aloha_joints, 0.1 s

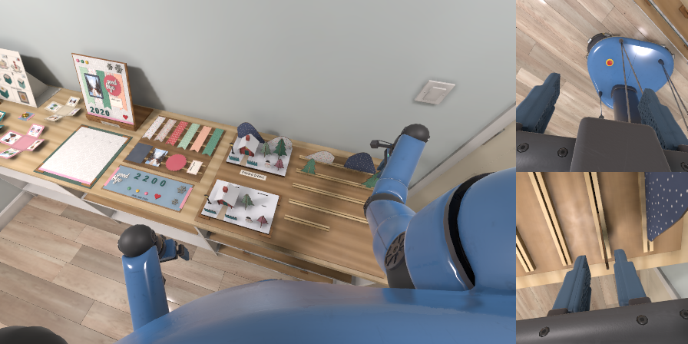R joints 47 34 63 0 -97 73, 455 -620 148, 0 1 -100, 87 -50 0, 30. L joints 4 -20 132 0 -112 -4, 299 232 156, 0 -1 -100, 0 -100 1, 94. Torso joints 786. Base. Camera 98 -16 898, 53 -12 -84, -22 -98 0
[0.079, -0.349, 2.297, 0.006, -1.949, -0.077, 1.00, 0.825, 0.590, 1.105, 0.006, -1.699, 1.268, 0.32, 0.786, 0.000, 0.000, 0.000]

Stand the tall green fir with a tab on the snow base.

[0.078, -0.348, 2.297, 0.006, -1.949, -0.076, 1.00, 0.823, 0.594, 0.992, 0.006, -1.591, 1.268, 0.32, 0.786, 0.000, 0.000, 0.000]
